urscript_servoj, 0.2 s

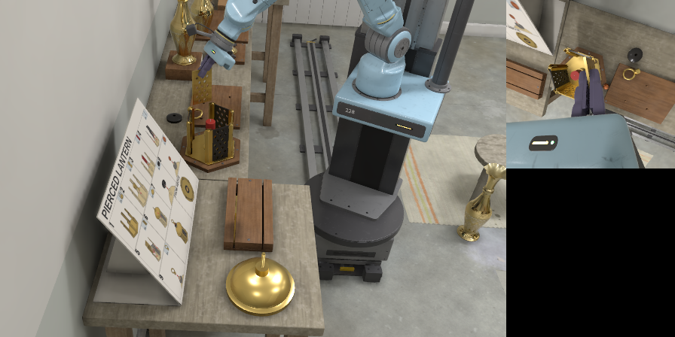R joints 28 32 -20 100 -122 -21 -48, 529 -413 238, 49 -35 -80, -58 -81 0, 2. Torso joints 495. Base. Camera 1686 245 986, -71 -30 -63, -43 90 6
servoj([0.4963, 0.5608, -0.3519, 1.7524, -2.1273, -0.3691, -0.8326])
rq_move(248)
set_torso([0.495])
set_base([0.000, 0.000, 0.0000])

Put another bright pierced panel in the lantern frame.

servoj([0.5012, 0.5675, -0.3441, 1.7502, -2.1223, -0.3626, -0.8412])
rq_move(255)
set_base([0.000, 0.000, -0.0002])
